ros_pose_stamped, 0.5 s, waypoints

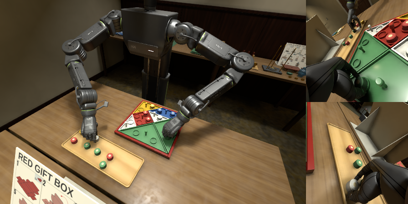R 574 -2 27, 0 0 -100, 79 61 0, 16, tips 12 19 104, 12 58 106, 5 36 62, -8 33 55, -18 32 50. L 396 305 40, 0 0 -100, -79 61 0, 13, tips 13 -22 104, 13 -56 105, 6 -38 53, -9 -36 47, -18 -35 43. Base. Camera 834 388 594, -72 -30 -63, -43 90 7
right_pose: {position: {x: 0.5739, y: -0.0024, z: 0.0270}, orientation: {x: -0.441, y: -0.897, z: -0.001, w: 0.001}}
right_gripper: {position: 0.0159}
right_thumb: {thumb_x: 0.0121, thumb_y: 0.0187, thumb_z: 0.1045}
right_index: {index_x: 0.0124, index_y: 0.0580, index_z: 0.1057}
right_middle: {middle_x: 0.0052, middle_y: 0.0363, middle_z: 0.0620}
right_ring: {ring_x: -0.0080, ring_y: 0.0333, ring_z: 0.0554}
right_little: {little_x: -0.0180, little_y: 0.0324, little_z: 0.0499}
left_pose: {position: {x: 0.3961, y: 0.3051, z: 0.0396}, orientation: {x: -0.442, y: 0.897, z: -0.002, w: 0.000}}
left_gripper: {position: 0.0127}
left_thumb: {thumb_x: 0.0130, thumb_y: -0.0218, thumb_z: 0.1041}
left_index: {index_x: 0.0135, index_y: -0.0562, index_z: 0.1054}
left_middle: {middle_x: 0.0058, middle_y: -0.0381, middle_z: 0.0529}
left_ring: {ring_x: -0.0086, ring_y: -0.0356, ring_z: 0.0469}
left_little: {little_x: -0.0183, little_y: -0.0351, little_z: 0.0429}
base: {forward: 0.0000, left: 0.0000, turn_left: 0.000}

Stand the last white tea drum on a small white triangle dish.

right_pose: {position: {x: 0.5696, y: -0.0008, z: 0.0363}, orientation: {x: -0.441, y: -0.897, z: -0.001, w: 0.001}}
right_gripper: {position: 0.0000}
right_thumb: {thumb_x: 0.0132, thumb_y: 0.0295, thumb_z: 0.1018}
right_index: {index_x: 0.0144, index_y: 0.0461, index_z: 0.1026}
right_middle: {middle_x: 0.0052, middle_y: 0.0363, middle_z: 0.0590}
right_ring: {ring_x: -0.0080, ring_y: 0.0333, ring_z: 0.0534}
right_little: {little_x: -0.0170, little_y: 0.0324, little_z: 0.0479}
left_pose: {position: {x: 0.3964, y: 0.3048, z: 0.0459}, orientation: {x: -0.442, y: 0.897, z: -0.001, w: 0.000}}
left_gripper: {position: 0.0178}
left_thumb: {thumb_x: 0.0128, thumb_y: -0.0188, thumb_z: 0.1041}
left_index: {index_x: 0.0132, index_y: -0.0592, index_z: 0.1054}
left_middle: {middle_x: 0.0058, middle_y: -0.0382, middle_z: 0.0530}
left_ring: {ring_x: -0.0087, ring_y: -0.0358, ring_z: 0.0466}
left_little: {little_x: -0.0178, little_y: -0.0343, little_z: 0.0436}
